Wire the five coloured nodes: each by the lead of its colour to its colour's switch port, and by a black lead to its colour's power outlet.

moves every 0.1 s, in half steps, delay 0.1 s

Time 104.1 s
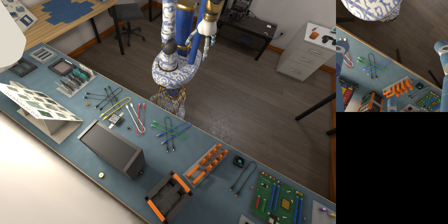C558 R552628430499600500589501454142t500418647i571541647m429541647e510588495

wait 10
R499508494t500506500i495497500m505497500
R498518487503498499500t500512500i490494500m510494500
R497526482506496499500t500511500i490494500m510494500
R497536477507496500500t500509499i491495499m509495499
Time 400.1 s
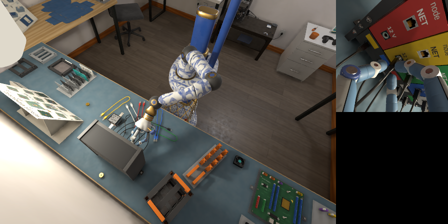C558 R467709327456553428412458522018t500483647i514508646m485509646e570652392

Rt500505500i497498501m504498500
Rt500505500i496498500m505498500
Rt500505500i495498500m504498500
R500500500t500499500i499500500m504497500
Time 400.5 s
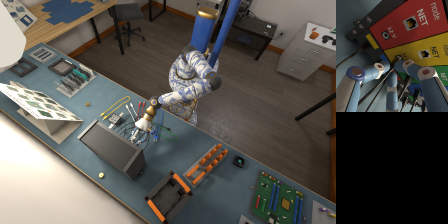C558 R467709327456553428412458522009t500488647i511507647m490506647e570652392

Rm505497500
Rt500505498i495496497m504498498
Rt500512495i487492492m511494492
Rt500509497i490494495m508496495
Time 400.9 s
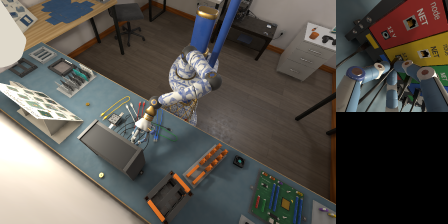C558 R467709327456553428412458523007t500488647i510506647m491505647e570652392

Rt500508496i490493494m508495494
Rt500508496i489493494m509494494
Rt500509495i487492493m511493493
Rt500510495i486491492m512492493
R500500500t500511495i485491491m513492492
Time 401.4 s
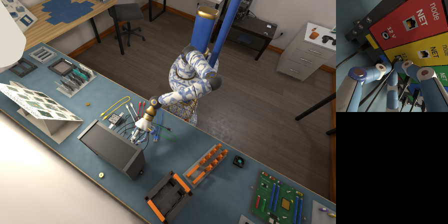C558 R467709327456553428412458523005t500490646i510507647m492506646e570652392

R498496499t500511494i485490490m514491491
R499494497t500512493i483489489m515490490
R496496495t500513493i483489489m516490489
R495498492i483489488m517489488
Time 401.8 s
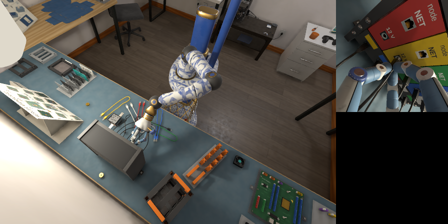C558 R467708327456553428412458523004t500491646i508506646m492506646e570651392

R495500490t500514492i482489487
R494502487t500512494i485491490m515490490
R492504486498500499500t500508496i490494494m510494494
R492504483t500505498i494496497m506496497
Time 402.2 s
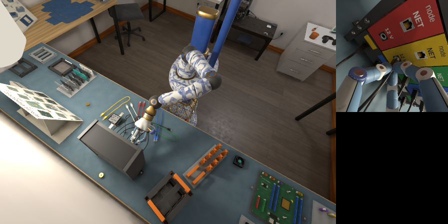C558 R467708327456553428412458522003t500491646i508505646m492505646e569651392

R490504482
R490504482
hold
hold
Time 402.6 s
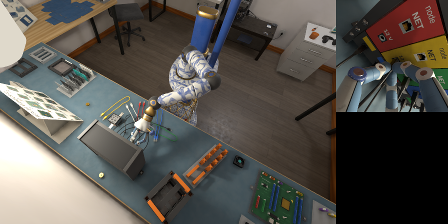C558 R466708326456553428412458523004t500489647i508505646m491504646e568651392

hold
R497502493
R502500501
R503498507
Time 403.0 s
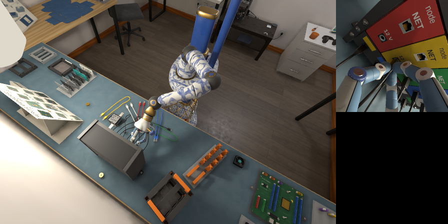C558 R466708326456553428412458523004t500490647i508505646m491505646e569651392

R504498509
R504498509t500507496i492495495m508495495
Rt500508496i491495495m509494494
Ri492495495
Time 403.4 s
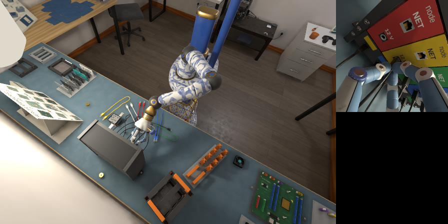C558 R467708327456553427412458523003t500490647i507504646m492506646e569651392

Rt500506497i494496497m506495496
Ri495497497
Rt500502498i498499498m502497497
R503496507t500495499i505503500m495501499
R508490514t500490500i510506501m491504500
R514484523t500490501i510506502m490505502
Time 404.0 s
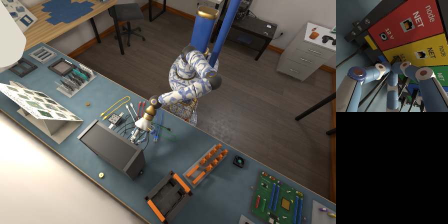C558 R467707328456553427412458523007t500487646i509505645m490506645e570650393

R523472535i507504501m493504501
R529460548t500498500
R532448555m499500500e541458530
R531444552
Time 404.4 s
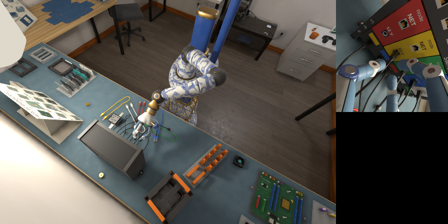C558 R472702335456553427412458523025t500479647i517510646m482510646e575645396

R528444543
R521450531
R514462520
R509474512
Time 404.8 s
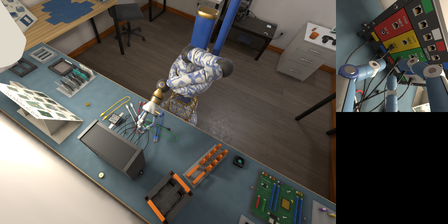C558 R478690345456553427412459523025t500480646i518510646m482510647e582634404

R503486507
hold
hold
hold
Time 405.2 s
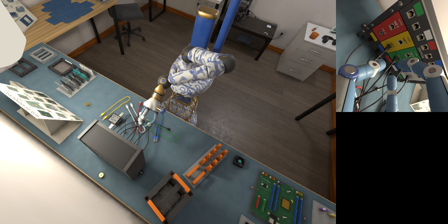C558 R478687346456553428412459523025t500480646i518510646m482510647e583632405

hold
B499493500
B498481500
R496500502500500500500 B497468501
R496500502 B497458501
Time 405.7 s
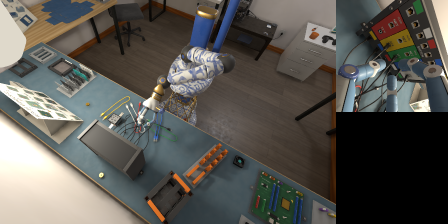C558 R475687348456553428412458523025t500479646i518510646m482510647e577632409

B496451501
B496449500
B496449500
B496455501
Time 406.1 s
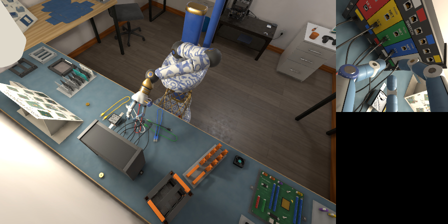C558 R457688359456553428412458523025t500479646i518510646m482510647e559632420

B497465501
B498477500
hold
hold
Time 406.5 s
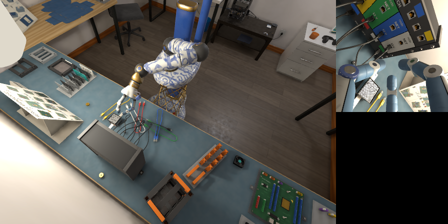C558 R446688366456553427412459522025t500479646i518510646m482510647e551632425

hold
hold
hold
hold
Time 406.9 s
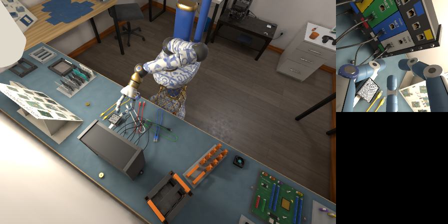C558 R446688366456553428412458523025t500479646i518510646m482510647e551632426

hold
hold
R510498506500494500500
R522500514501486498500
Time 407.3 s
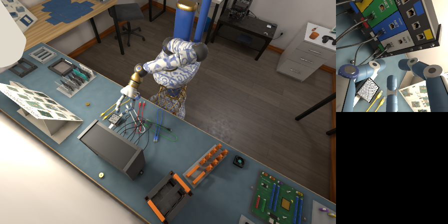C558 R447688366458553427412458521025t500479646i518510646m482510647e551632426

R539502521503474499500
R552506522506464499500
R565510524506454499500
R573516526506446499500
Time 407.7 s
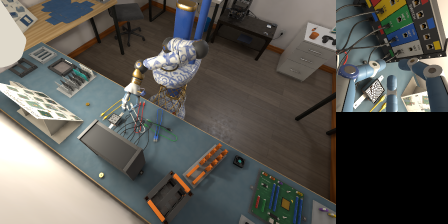C558 R456688370473555421409459503025t500479646i518510646m482510647e550629428

R577522524507440497500
R578526518508438498500e464492490
R574528513507438500500e467504482
R573532507507436500500e467512477
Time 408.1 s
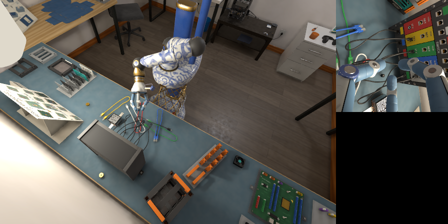C558 R476694374511559420418460459025t500479646i518510646m482510647e544626427

R567538501507438500500e466518475
R564542495506438501500e470528472
R563548489508438502500e465520476
R562552484508438502500e463516480
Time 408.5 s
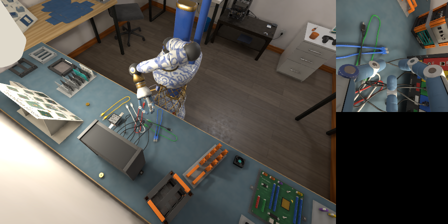C558 R490703374542563435445461426025t500479646i518510646m482510647e538630422

R557554479505438503500e462516481
R556558473504440505500e466526479
R553560471502446504500
R546558474502454504500
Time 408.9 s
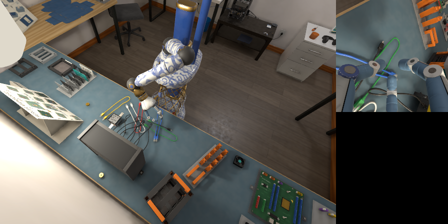C558 R503715369563566460482463409025t500479646i518510646m482510647e531636417

R537552478502464504500
R528546482501474503500
R520534486499486502500
R514524492500494500500e507522493
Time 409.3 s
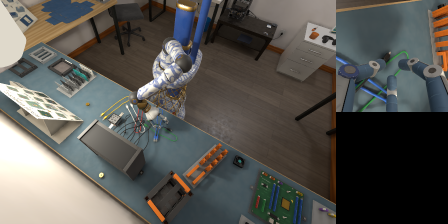C558 R509724366569568475502463407025t500479646i518510646m482510647e530644414

R507512497500498500500
hold
R500500500
hold
hold
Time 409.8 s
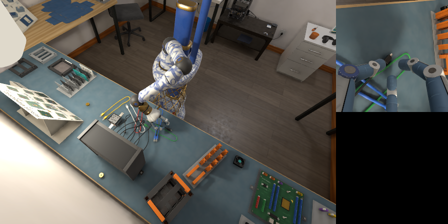C558 R510726365569568475503463407025t500479646i518510646m482510647e531646413

hold
R510502499
R521504496
R535508493
R541510490
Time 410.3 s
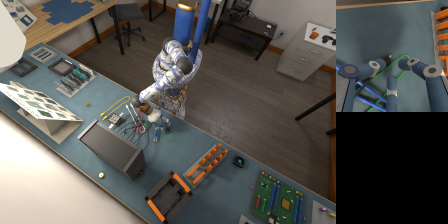C558 R513727364569568475503463407025t500479646i518510646m482510647e534646414

R546514490
R546518490500502500500e534508506
R537522492
R528524493
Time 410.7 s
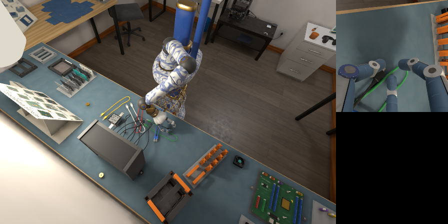C558 R522730362569568475502463407025t500479646i518510646m482510647e539647415

R514522497
R506518499
R496510500
R491506499
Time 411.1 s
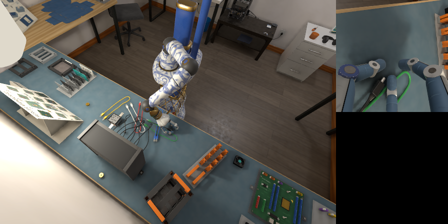C558 R525734362569568475502463407025t500480646i518510646m482511646e540649414

R488504497
R486504496t500498501
R481504500m497500501
R479504504
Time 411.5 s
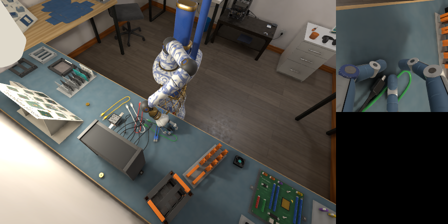C558 R523734361569568475502463407023t500481646i518510646m484510646e538649414

R475504506t500497502m496500501
R475504506t500496502m496499501
R475504506t500495502m495499501
R477504507t500494502e493510496
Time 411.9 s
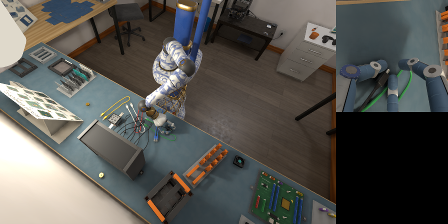C558 R519734362569568475502463407023t500482646i518510646m484511646e535649413

hold
R492506502t500493502m495498501
hold
Rt500492502m494498501
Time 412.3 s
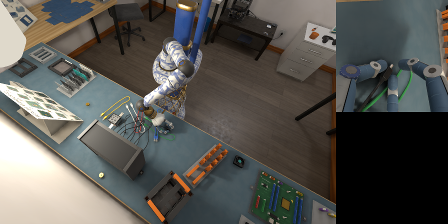C558 R518734363569568475502463407023t500482645i518510646m484511646e535651412

Rt500498502i498499500m499497501
Rt500502501i496497500m502496500
R493506500t500503501m503496500
Rt500504501i496497500m504495500
Rt500503501i496498500m503495500
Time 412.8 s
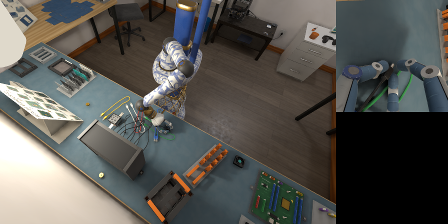C558 R517735363569568475502463407015t500486646i514508647m487510647e534651412

R498504499t500502499i495497498m504495498
Rt500508496i488494494m511491493
Rt500510495i487493493m513489492
Rt500506497i494497497m508492495
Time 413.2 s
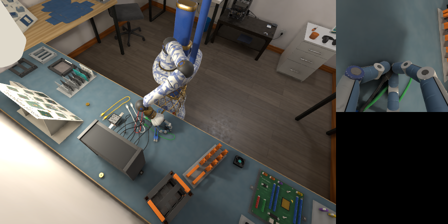C558 R517735363569568475502464407005t500488646i505503643m491509646e534651412

R500498500t500499500i505503502m500496499
R497498501t500494501i511506503m494500500
R493498503t500494501i511506503m493500500
R491498504t500494501i507504502m494500500
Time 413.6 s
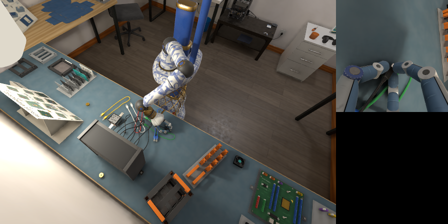C558 R516735363569568475502463407015t500485646i513508645m487510646e534651412

R489500503t500495501m494500501
R494504501t500495501
R497506501
Rm495499502
Rt500495502
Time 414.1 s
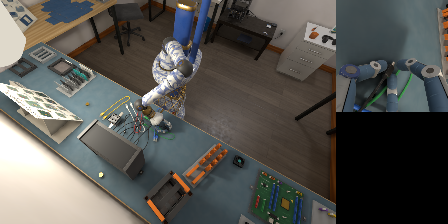C558 R515734363569568475502463407019t500483646i516509646m485510647e533651412

hold
Rt500495503m495499502
R497506501m494499502
R496508500t500494503
R494510501t500499502i498499500m499497501
Rt500503501i496498500m503496500
Rt500504501m504496500
Rt500501500i498499500m501497499
R497508498t500504498i494496497m507493496
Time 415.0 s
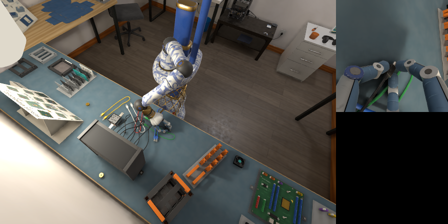C558 R515735364569568475502463407013t500487646i512507646m488510647e533651412

Rt500509496i488493494m513489492
Rt500512494i485491491m517487489
Rm515487490
hold
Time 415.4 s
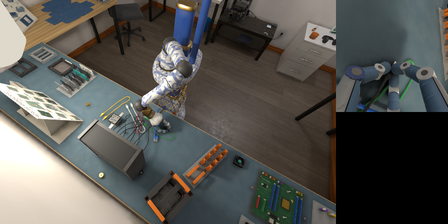C558 R514735363569568475502463407005t500489645i506504644m490510646e532651412

hold
R500492500500502500500
R498476499500504500500
R498454499500510500500t500509496i494496496m513489492
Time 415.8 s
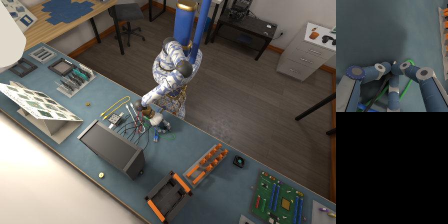C558 R514734363569568474501463407004t500489645i505503643m490510646e533649412

R497440498500518500500t500507497i496498498m510490494e519456519
R493426496500526500500e524446526
R490416494498534499500t500507497i497498498e526436535
R488412493498540496500t500506497i498499498m509491494e527430540
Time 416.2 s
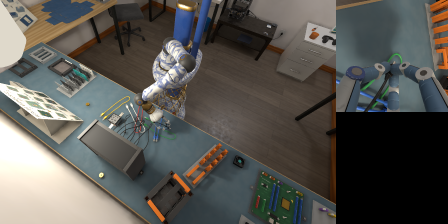C558 R513721362564568464487463408005t500489646i505503643m490510647e538638418

R487418490498542496500i498499499m508492495e528436543
R485424486499542497500t500505497i499500499m507492495e529442544
R483432485498542499500e531450545
R483442482498542499500e532458543
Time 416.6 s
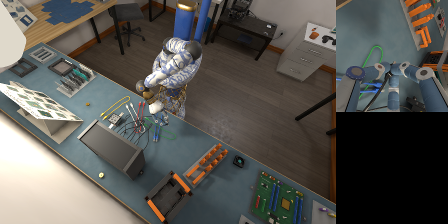C558 R510704360551566445459463417005t500488646i506503643m490509647e544625427

R484448481497544498500t500507497i497499499m509491494e532466543
R481456477496544500500t500508496i495498498m511490493e534474540
R480462476496544500500e535484535
R477472472497544501500t500508496e535494526
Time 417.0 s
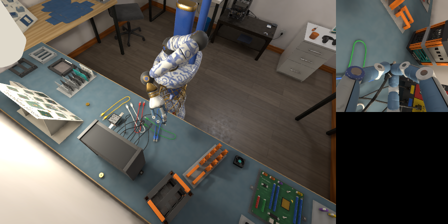C558 R505694355532564431435462434005t500488646i505503643m490509647e550619435

R477480469497544501500t500509496i494497497m512490492e536502522
R476490467496544500500t500510495i493497496m514489491e535512512
R474498463496544500500e532520505
R471506459497544501500i494497496m513489491e530528497
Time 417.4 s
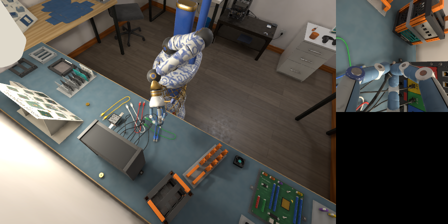C558 R499690348509563423417461459005t500489646i505503643m490509647e557621438

R471516456496544502500t500509496i495497497m512490492
R470522453496544502500
R466528451496544502500t500508496m511490492
R463536449496542502500i496498497m511490493
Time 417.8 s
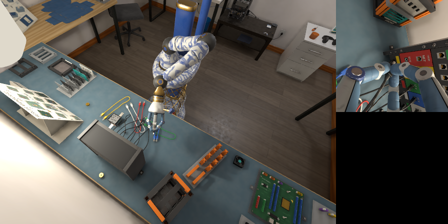C558 R492693339484561423409461487005t500489646i505503643m490509647e561628435

R463542445496542502500t500507497i497498498m510491494
R466544449497538501500m509491494e482538463
R470542453497532501500e473530464
R473538460499524502500i498499498e466520467
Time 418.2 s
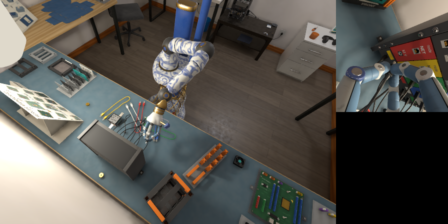C558 R484701328462560429409460514005t500488646i505503643m490509647e558636428

R479532466499516502500t500506497i498499499m508492495e466514472
R483524473499510502500e474514477
R488516481500506500500e484516483
Rt500504498i501501500m505493496
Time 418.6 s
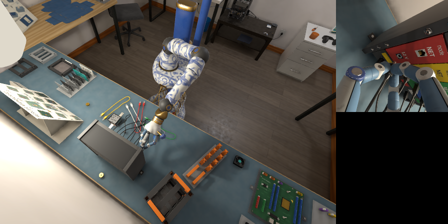C558 R479707322454558433412459525005t500488646i506503643m490509647e552639423

R499502497500500500500
R501500498
Ri500500501m505494497
Ri500501501
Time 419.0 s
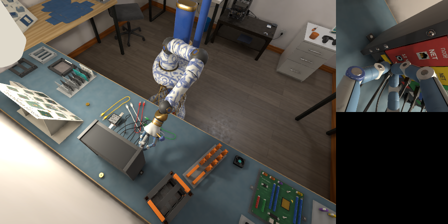C558 R479708321453559434412459526006t500488646i506503643m490509647e552639423

hold
R497500498497502501500
R491498492496504502500
R490498489496504502500t500504498m504494497
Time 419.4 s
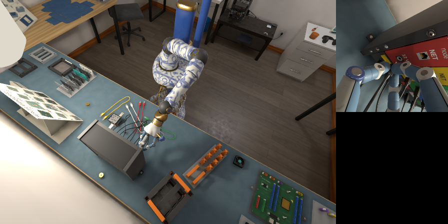C558 R478708320453558433413459527007t500488646i506504644m490510647e552640422

Ri501500500
hold
R500498500
hold
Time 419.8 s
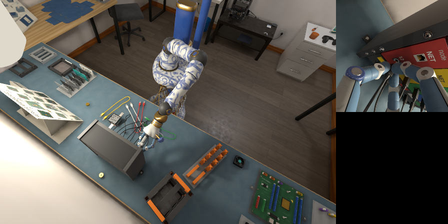C558 R477707319451556433413459529007t500488646i507504644m490510647e552641422

hold
R499500497i499500500m505493497
R496500495501502498500
R496498495
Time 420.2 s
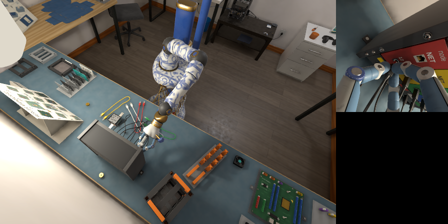C558 R477707319451557433413459529007t500488646i507504644m490510647e552641422

R496500495
R496500495
R495500492
R495500492t500505497i499499499m506494496
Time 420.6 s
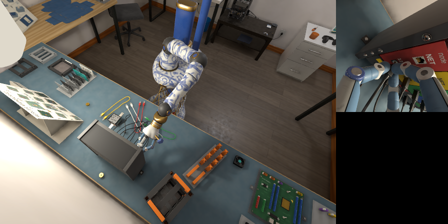C558 R476707318451557434413459529007t500488646i506504644m489509647e552644421

R494502491t500506497i498499498m508493495
R494502491t500508497i496498498m510493495
R494502491t500510495i494496496m513491492
R494502491t500512494i492495495m515490491
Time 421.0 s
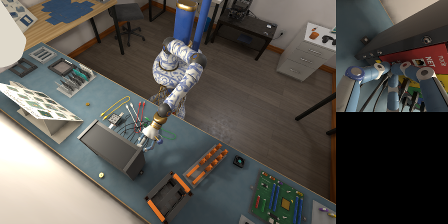C558 R476707317451557434413459529006t500488646i505504643m489509647e551645420

R492504490i492494495m516490490
hold
hold
Rt500512493i492494494m517489489
